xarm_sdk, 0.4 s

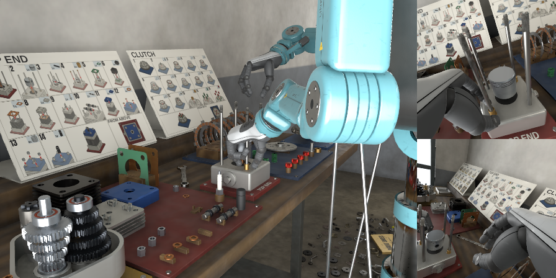R 515 -29 210, -32 39 -86, 52 84 19, 21, tips 15 29 125, 21 65 125, 4 65 125. L 365 132 70, 29 -31 -90, -83 -56 -7, 11, tips 15 -28 124, 15 -65 125, 6 -43 74. Base. Camera -312 704 340, 80 -55 -23, -57 -82 -1
right.set_servo_cartesian([515.5, -29.3, 210.3, 167.8, -28.2, 154.2])
right.set_gripper_position(185)
right.move_thumb(15.0, 28.7, 124.6)
right.move_index(20.8, 64.7, 125.0)
right.move_middle(4.2, 64.6, 125.0)
left.set_servo_cartesian([364.5, 132.0, 70.0, -175.5, -24.9, -58.0])
left.set_gripper_position(95)
left.move_thumb(15.0, -28.1, 124.0)
left.move_index(15.1, -64.8, 125.1)
left.move_middle(6.2, -43.1, 73.6)
base.move(0.0, 0.0, 0.0)

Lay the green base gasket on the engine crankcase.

right.set_servo_cartesian([515.5, -29.2, 210.5, 167.8, -28.2, 154.2])
right.set_gripper_position(183)
right.move_thumb(15.5, 29.3, 124.3)
right.move_index(20.8, 64.7, 124.9)
right.move_middle(4.2, 64.8, 125.1)
left.set_servo_cartesian([357.9, 139.9, 91.7, -175.5, -24.9, -58.0])
left.move_thumb(14.9, -28.3, 124.0)
left.move_index(15.0, -64.5, 125.0)
left.move_middle(6.1, -43.9, 74.3)
base.move(0.0, -0.1, 0.0)
